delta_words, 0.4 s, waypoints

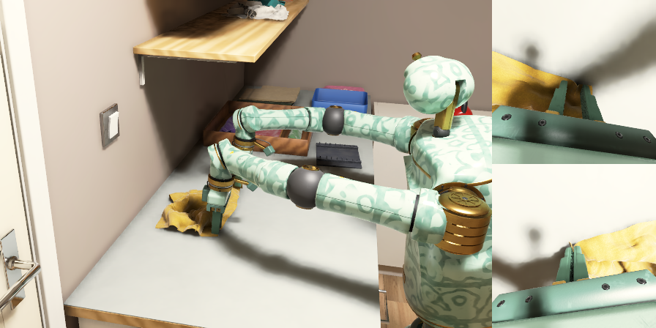R -3 708 1512, -11 99 3, -18 1 -98, 2. L -59 726 1262, -8 100 1, -13 0 -99, 24. Base. Camera 740, 1 39 92, 100 -3 0

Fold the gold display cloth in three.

R right 0 tipaway 0 open 1 L down 3 away 2 tipaway 0 close 4 B500500500
